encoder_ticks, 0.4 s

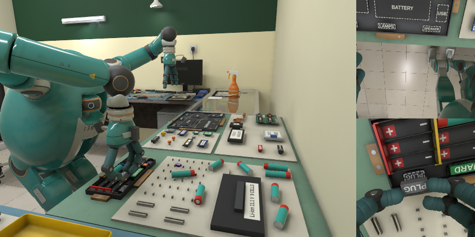R joints 126 94 -107 110 104 -73 -44, 469 -354 44, -2 2 -100, 14 99 2, 23, tips 0 -22 130, 12 20 132, -12 15 130. L joints 105 104 -49 126 -62 102 -35, 367 313 203, 0 0 -100, 0 -100 0, 126, tips 0 75 145, 12 -74 147, -12 -74 147. Torso joints 373. Base. Camera 767 -859 327, -29 93 -24, 96 29 -2
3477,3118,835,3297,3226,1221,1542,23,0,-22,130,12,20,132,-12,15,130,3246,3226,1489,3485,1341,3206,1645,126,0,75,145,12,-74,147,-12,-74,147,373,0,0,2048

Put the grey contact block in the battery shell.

3454,3108,830,3294,3214,1247,1543,8,0,-19,128,12,14,129,-12,15,130,3246,3226,1489,3486,1341,3206,1645,126,0,75,145,12,-74,147,-12,-74,147,373,0,0,2048
